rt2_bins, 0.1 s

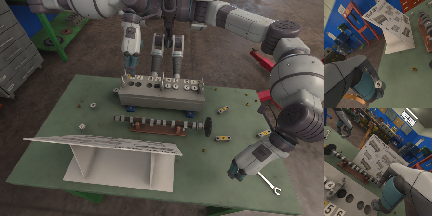R 637 -117 223, 0 -9 -100, 100 -1 0, 26, tips 22 26 153, 22 91 155, 9 54 92. L 989 307 92, 9 7 -99, -60 80 0, 13, tips 22 -35 153, 23 -81 155, 9 -55 79. Base. Camera 1171 38 651, -61 -3 -79, -9 100 3

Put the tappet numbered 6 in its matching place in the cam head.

0 124 111 124 128 128 131 199 128 128 128 128 128 128 128 128 128 123 118 131 128 127 115 255 128 128 128 128 128 128 128 128 128 128 128 128
